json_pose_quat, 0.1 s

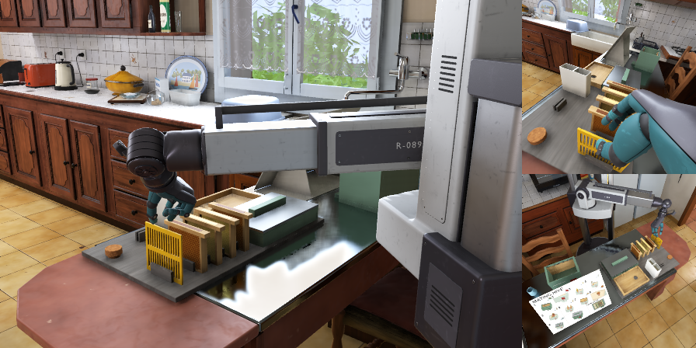R 292 629 153, 33 29 -90, 61 -79 -3, 23, tips 16 28 122, 24 67 123, 6 67 122, -9 31 79, -18 32 70. Base. Camera -732 641 550, 93 -21 -29, -22 -98 0
{"arm": {"position": [0.292, 0.629, 0.153], "rotation": [0.089, -0.923, -0.311, -0.210], "gripper": 0.023, "thumb": [0.016, 0.028, 0.122], "index": [0.024, 0.067, 0.123], "middle": [0.006, 0.067, 0.122], "ring": [-0.009, 0.031, 0.079], "little": [-0.018, 0.032, 0.070]}, "base": [0.000, 0.000, 0.000]}

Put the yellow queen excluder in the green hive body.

{"arm": {"position": [0.291, 0.627, 0.137], "thumb": [0.015, 0.028, 0.122], "ring": [-0.009, 0.031, 0.078], "little": [-0.018, 0.033, 0.071]}}
